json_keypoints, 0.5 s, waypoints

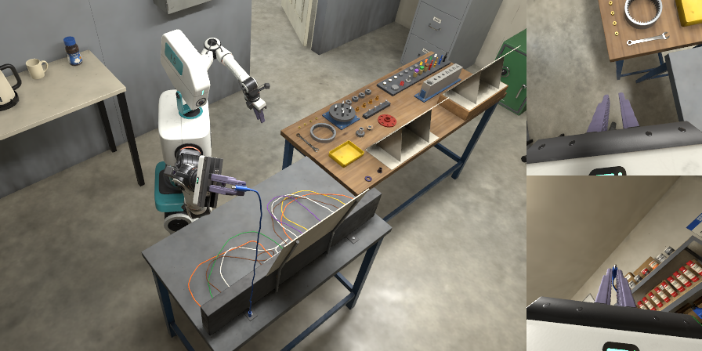R 184 -827 914, 49 -68 55, -21 -70 -68, 11. L 423 291 161, 26 14 -95, 47 -88 1, 22. Base. Camera 109 -1515 1716, 13 66 -74, 99 -14 4
{"right": {"points": [125.8, -745.1, 848.7, 187.6, -815.9, 924.9, 181.0, -837.4, 904.1]}, "left": {"points": [391.5, 274.1, 275.2, 433.2, 272.0, 160.7, 413.1, 309.1, 160.5]}, "base": [0.0, 0.0, 0.000]}

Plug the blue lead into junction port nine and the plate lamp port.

{"right": {"points": [119.5, -736.6, 850.6, 180.4, -810.8, 923.4, 176.1, -825.1, 909.6]}}
